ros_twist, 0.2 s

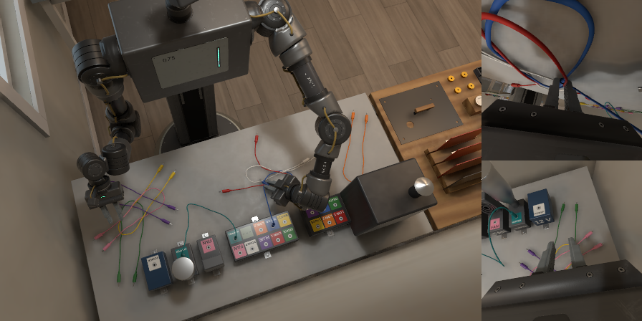R 410 -379 162, 65 0 -76, 0 -100 0, 26. L 429 172 18, -56 -42 -71, 60 -80 0, 11. Base. Camera 779 -93 1489, -31 12 -94, 32 95 2

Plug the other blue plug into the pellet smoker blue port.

right_twist: {linear: {x: 0.000, y: 0.000, z: 0.000}, angular: {x: 0.00, y: 0.00, z: 0.00}}
right_gripper: {position: 0.026}
left_twist: {linear: {x: -0.044, y: -0.033, z: 0.106}, angular: {x: 0.00, y: 0.00, z: 0.00}}
left_gripper: {position: 0.000}
cmd_vel: {linear: {x: 0.000, y: 0.000}, angular: {z: 0.00}}
